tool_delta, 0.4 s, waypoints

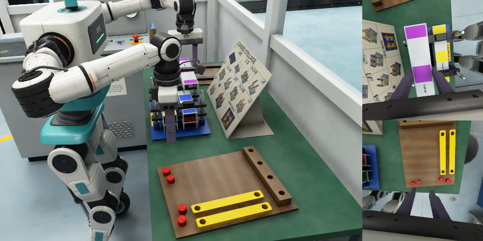R -47 502 702, 0 100 0, 3 0 -100, 41. L 2 500 1140, 0 100 1, -99 0 -13, 56. Base. Camera 1539, -2 55 84, 100 4 0

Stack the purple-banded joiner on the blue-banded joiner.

R500500499500500500500 L520509499500501500490 B500500500
